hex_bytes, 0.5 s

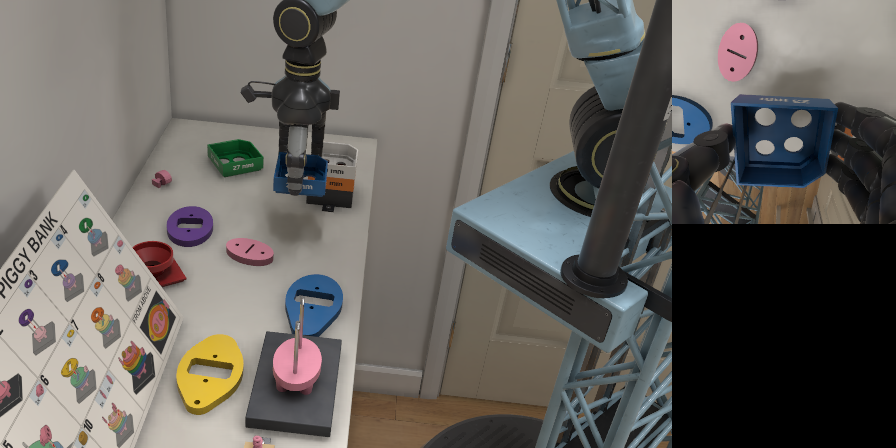R -20 718 1235, 0 100 0, 4 0 100, 86, tips 0 -57 176, 30 53 178, 0 53 178, -30 53 178. Camera 866, 4 56 83, 100 -7 0

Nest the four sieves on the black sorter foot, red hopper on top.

5FFD4C77980F7FC867883800800800800800800800800800800800800
